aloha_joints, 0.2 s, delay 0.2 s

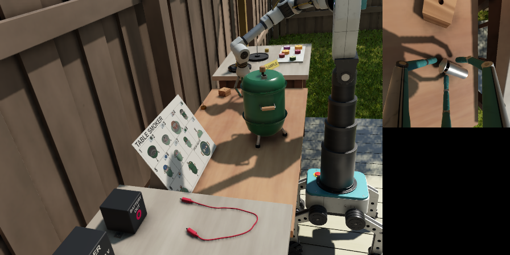R joints 73 51 -105 77 -112 66 -14, 536 -391 742, 5 -27 -96, -64 -75 18, 57, tips 0 -35 199, 30 17 200, -30 18 200. Torso joints 420. Base. Camera 124 1516 1578, 35 -81 -47, -94 -32 -14
[1.280, 0.890, -1.833, 1.348, -1.952, 1.155, -0.242, 0.33, 0.000, -0.035, 0.199, 0.030, 0.017, 0.200, -0.030, 0.018, 0.200, 0.420, 0.000, 0.000, 0.000]

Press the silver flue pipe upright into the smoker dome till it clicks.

[1.279, 0.887, -1.833, 1.341, -1.949, 1.156, -0.247, 0.28, 0.000, -0.030, 0.199, 0.025, 0.015, 0.200, -0.025, 0.015, 0.200, 0.420, 0.000, 0.000, 0.000]
